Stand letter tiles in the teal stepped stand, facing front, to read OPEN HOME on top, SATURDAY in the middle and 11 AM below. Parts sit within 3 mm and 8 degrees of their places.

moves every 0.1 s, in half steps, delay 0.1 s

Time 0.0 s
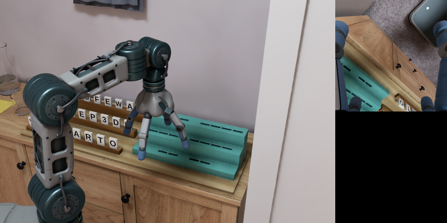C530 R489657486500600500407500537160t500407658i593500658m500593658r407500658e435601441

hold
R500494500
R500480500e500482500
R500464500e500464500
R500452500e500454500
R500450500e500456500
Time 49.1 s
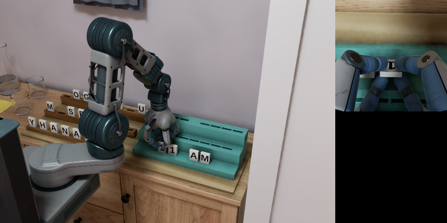C530 R492706549504600506461496592023t500479657i520500657m500521657r480500657e460588506

R498492499t500497500i504500500
R498488499t500496500i505500500m500505500r496500500
R500482500t500497501
R497474500t500498501m500502501
R490470503499500502500
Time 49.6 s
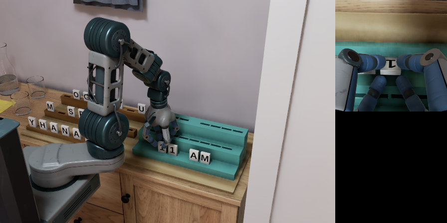C530 R491702549504600506461496592032t500475657i526500657m500526657r475500657e457588503

R473472512r499500500
R445482520499500502500e483498486
R421490529e487498487
R408494532e491500493
R402494537499500502500e493500499
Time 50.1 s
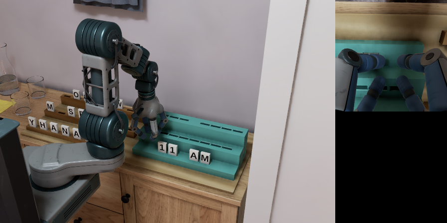C530 R476698554504600505461497592032t500474658i526500657m500526658r474500657e453587499

R399494537e495502506
R397492536e493502515
R397494536
R399494537500500503500
R399496537498500503500
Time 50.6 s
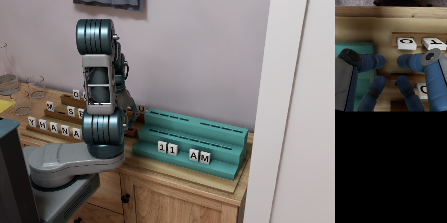C530 R449696564503600504462497592032t500474658i526500657m500526658r474500657e450587504

R399496537
R399496537
R400496536499500502500
R400496536
R399496537
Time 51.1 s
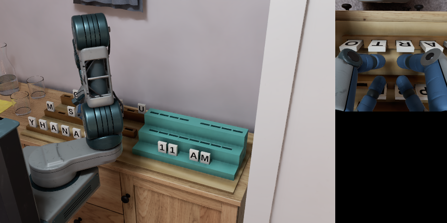C530 R422695574502600503462498593032t500474658i526500657m500526658r474500657e442588518

R399496537500500503500
R399498537
R399498537499500502500
R399498537499500502500
R400500536
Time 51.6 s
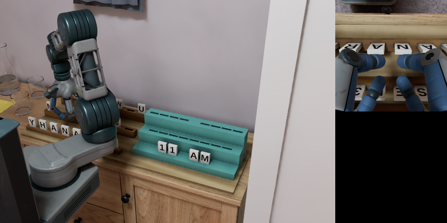C530 R395694583502600502462499593032t500474658i526500657m500526658r474500657e429590533

R400500536
R400500536499500502500
R402500537
R405502537
R414504531
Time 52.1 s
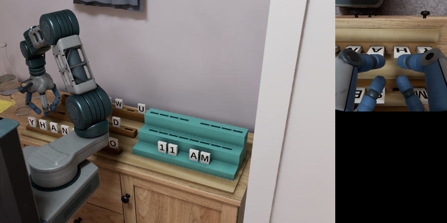C530 R368694593501600500463500593032t500474658i526500657m500526658r474500657e411595546

R426506526500500503500
R447504519
R464502513
R479502507
hold
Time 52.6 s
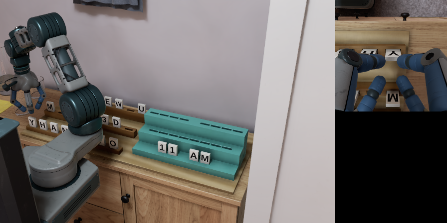C530 R355695598500600500463500593032t500474658i526500657m500526658r474500657e401599552

R499500502
R502500501
hold
R503512500
R503532500
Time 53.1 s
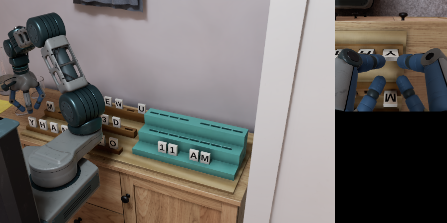C530 R355696598500600501463500593032t500474658i526500657m500526658r474500657e401599552

R502548501
R500554500
R500546500500502500500t500505500i496500500m500494499r504500500
R500532500e494516508
R500518500t500505500m500494500r504500500e500514503
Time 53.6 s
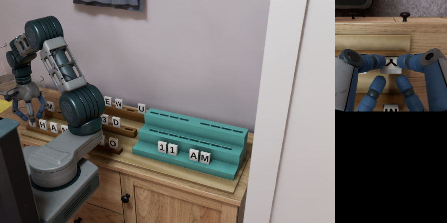C530 R355708598500600500463500593025t500478658i524500657m500522657r476500657e398603556

Rt500505500i496500500m500496500r505500500e499506502
Rt500505500i496500500m500496500
R500500500t500505500i496500500m500495500r505500500
Rt500500499i496500500m500500501r502500500
Rt500502499i499500500m500498499r502500499
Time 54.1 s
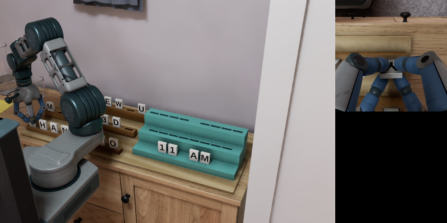C530 R355709598500600500463500593017t500482658i519500657m500518658r481500658e398604556

R500496500t500505497i495500497m500493496r506500497
R500490500t500509497i491500495m500488494r511500495
R500478500t500509496i489500494m500487493r512500494
R500462500i490500495m500488494
R500450500
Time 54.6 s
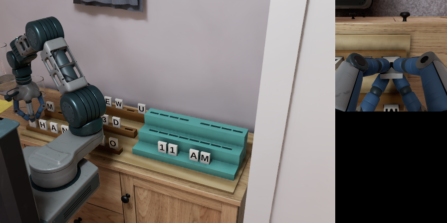C530 R355704598500600500463500593014t500484657i518500656m500517657r482500657e399602555

R500442500
R500446500
R500458500
R500474500
R500488500
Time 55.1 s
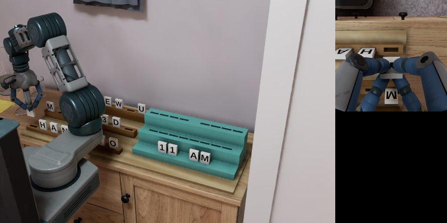C530 R355692598500600501463499593014t500484657i518500656m500517657r482500657e402598551

hold
R500500500
hold
R510500497
R525498491
R545494485
R565494480
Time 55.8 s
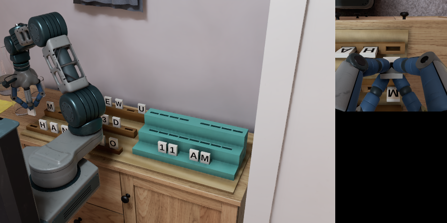C530 R358692597500600500463500593014t500484657i518500656m500517657r482500657e406597549

R583494476
R598492470501500498500
R606490467
R609490466
R610490468
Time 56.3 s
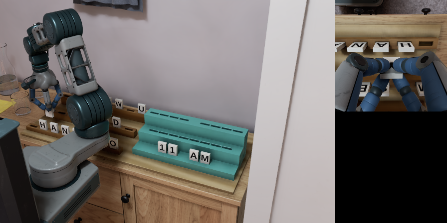C530 R382690590500600502463499593014t500484657i518500656m500517657r482500657e424591537

R607490468
R609490466500502497500
R609490466
R609492466501500498500
R609492466
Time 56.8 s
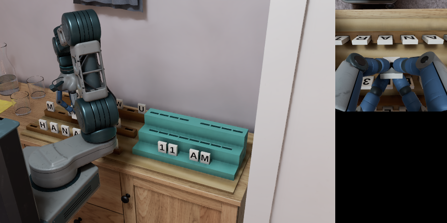C530 R411687581501600502464498593014t500484657i518500656m500517657r482500657e440587520

R607490468
R607490468500502497500
R610492468
R609492466
R607492468501500498500
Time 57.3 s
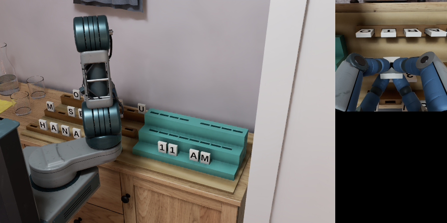C530 R441685572501600503464498593014t500484657i518500656m500517657r482500657e448587505

R607492468
R610492468
R609492469e518500474
R607492468501502498500e521500481
R607492465
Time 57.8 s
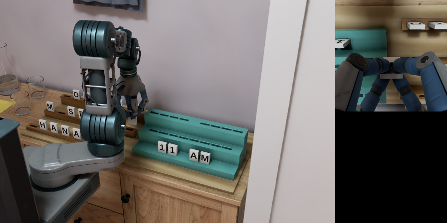C530 R469683564502600504464497593014t500484657i518500656m500517657r482500657e453587497

R607492468
R607494468500500497500
R609492466
R609492466502500497500
R609494469i492500496
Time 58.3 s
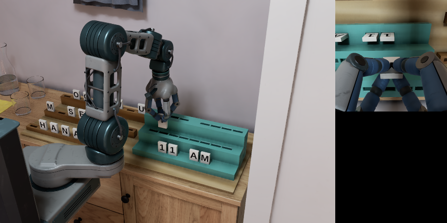C530 R498681554502600504464497593014t500484657i518500656m500517657r482500657e459588497

R609494469
R609494466501502498500
R609496466
R607496468
R603498470
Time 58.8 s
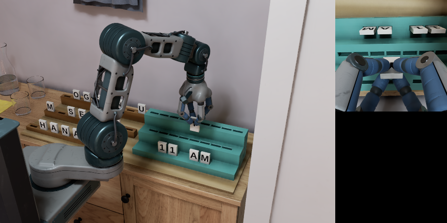C530 R527679545502600506465495594014t500484657i518500656m500517657r482500657e473593500

R594498472501500496500
R577500477
R558502482502502497500
R540502491
R523502493
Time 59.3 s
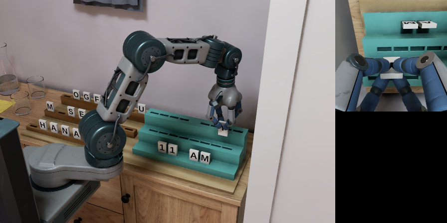C530 R548679539504600507465495594014t500484657i518500656m500517657r482500657e485598501

hold
hold
hold
R502520501e505508497
R502540501
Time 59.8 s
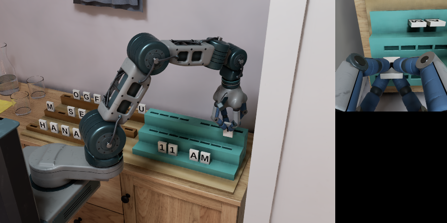C530 R550680539504600507465495594014t500484657i518500656m500517657r482500657e486599501

R500548500
R498544499
R498536499
R500526500
R500520500m499488494
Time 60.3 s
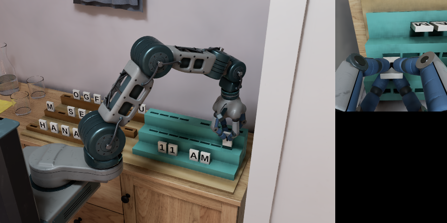C530 R551691538504600507466495594014t500484657i518500656m500517657r482500657e488602502

R499516502
R500514500
R500510500
R500506500
hold
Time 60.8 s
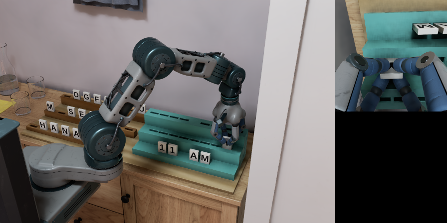C530 R550695539504600507465495594014t500484657i518500656m500517657r482500657e489602502

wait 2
Rt500504498i496500498m500494497r506500497
Rt500501500i499500500m500500501r499500500
Rt500498500i502500500m500502500r498500500
Rt500496500i504500500m500504500r496500500
hold
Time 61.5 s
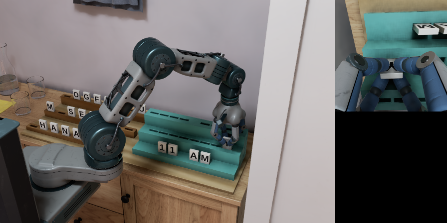C530 R551695539504600507465495594019t500481657i520500657m500519658r480500657e489602502

hold
Rt500498500r500500499
Ri500500501m500501500r500500501
Rm500501500
Rt500499500m500501500r499500501
R500496500t500498500i502500500m500503500r498500500
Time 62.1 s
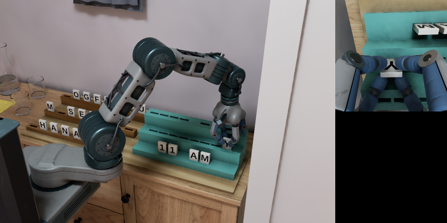C530 R551695539504600507465495594024t500478657i522500657m500522657r478500658e489602502

R498492499t500498500i502500500
R498486499t500497500i504500500m500504500r497500500
R498482499t500497500
R497474500t500498500r498500500
R490470503
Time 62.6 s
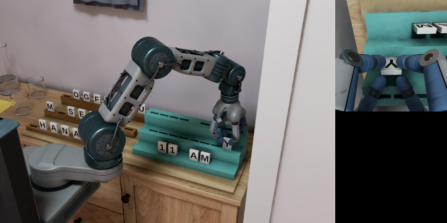C530 R550692538504600507466495594032t500474657i526500657m500526657r475500658e488601502

R470472509497500500500
R441484517
R417494524499500502500
R402498524499500502500
R395500526
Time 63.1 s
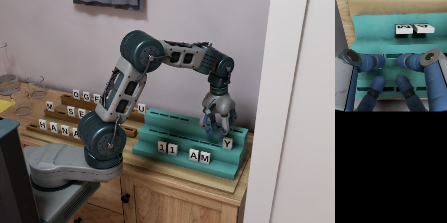C530 R536687542504600506466496594033t500474657i526500657m500526657r474500658e476594501

R392502529499498502500
R394504528e450482489
R394504528498500503500e456486488
R394504528
R394506528
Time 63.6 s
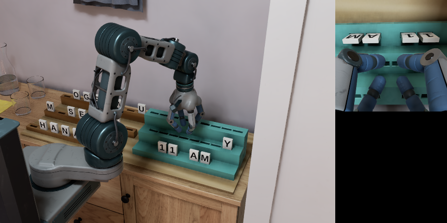C530 R508688549504600505465497594033t500474657i526500657m500526657r474500658e462589498

R394506528498498503500
R394504528
R394506528
R394506528
R395506529
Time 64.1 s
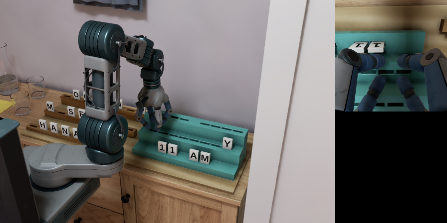C530 R480689557503600503465498594033t500474657i526500657m500526657r474500658e454587497

R395506529498498503500
R394508528
R394508528
R394508528
R394508528499500502500
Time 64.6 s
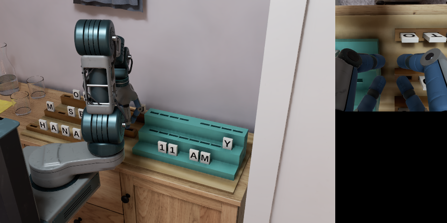C530 R451691564502600503464498593033t500474657i526500657m500526657r474500658e450587503

R395508529498500503500
R395508529
R396508527
R398508526499498502500
R407510523
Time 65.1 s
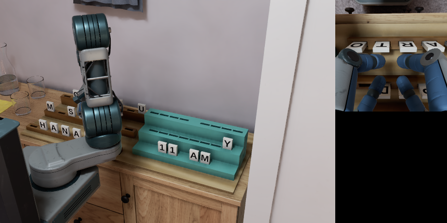C530 R423694571502600501464500593033t500474657i526500657m500526657r474500658e442587517

R423510520
R442506515500500503500
R461504510
R479502507499498502500
hold
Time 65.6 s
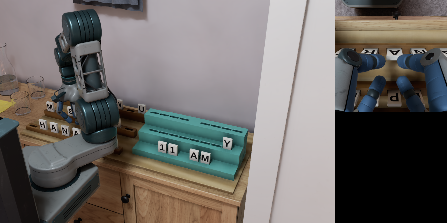C530 R407695576501600500463500593033t500474657i526500657m500526657r474500658e436588526

R497500500
R500500500
hold
R501512498
R501532498
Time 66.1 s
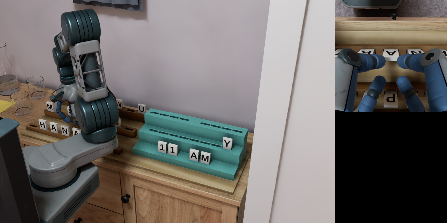C530 R406696576500600500463500593033t500474657i526500657m500526657r474500658e435588526

R501548498e490514523
R500552500502500501500
R501544498t500505500i495500500m500495500r505500500
R500532500
R499518502t500505500i495500500r505500500
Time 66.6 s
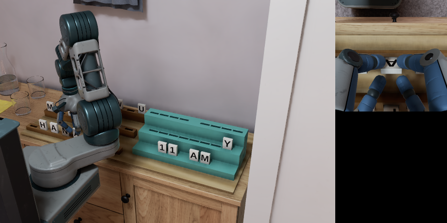C530 R406708576500600500463500593027t500478657i523500657m500523657r477500658e432591532

R501506498t500505500i495500500m500495500r506500500
Rt500505500i495500500m500495500r505500500
R500500500t500505500i495500500m500495500r506500500
Rt500501500i499500500m500499500r502500500
Rt500503498i495500498m500495498r506500497
R500498500t500506496i491500495m500491495r511500494
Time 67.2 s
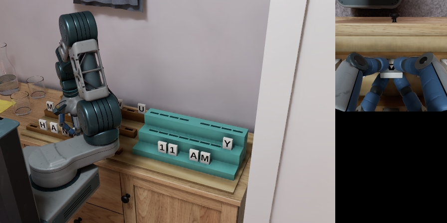C530 R406709576500600500463500593018t500482658i519500658m500519658r481500659e432591533

R500490500t500509495i488500493m500488493r514500492
R500476500t500508496m500489494r512500493
R500462500t500507497i489500495r512500494
R500452500i490500495
R500444500
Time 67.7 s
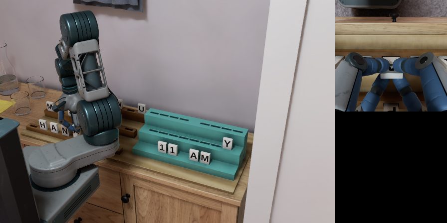C530 R406703576500600501463499593015t500483657i517500657m500517657r483500657e435589528

R500446500
R500458500
R500474500
R500488500
hold
